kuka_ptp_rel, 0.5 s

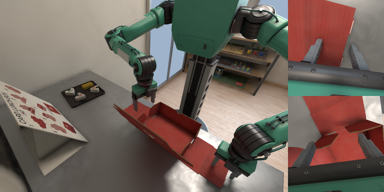R joints 73 16 -85 91 73 -91 -6, 568 8 121, 0 0 -100, -98 19 0, 93. L joints 53 62 -73 94 74 -73 32, 548 409 14, 0 -6 -100, -1 100 -6, 59. Torso joints 727. Base. Camera 940 350 570, -58 -54 -62, -68 73 0

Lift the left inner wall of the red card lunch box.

R: PTP_REL {A1 -1.72, A2 -1.82, A3 -1.79, A4 -3.05, A5 -1.83, A6 2.62, A7 -9.05}
R: GRIP(95.6)
L: PTP_REL {A1 0.03, A2 -0.08, A3 0.00, A4 -0.13, A5 0.03, A6 -0.05, A7 -0.06}
L: GRIP(59.5)
